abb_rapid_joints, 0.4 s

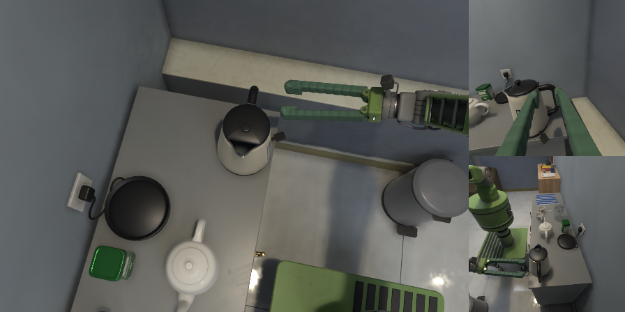R joints 90 68 84 83 75 30, 378 -622 1021, 96 -1 -29, -1 -100 -1, 46. Torso joints 129. Camera 441 -187 1900, 5 -28 -96, -98 -20 1
MoveAbsJ [89.6,67.8,83.8,82.6,74.5,30.1], vmax, fine, tool0;
g_MoveTo 46.0;
Set_torso [129.2];

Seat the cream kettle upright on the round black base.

MoveAbsJ [90.1,87.1,62.9,88.4,86.9,30.1], vmax, fine, tool0;
g_MoveTo 47.8;
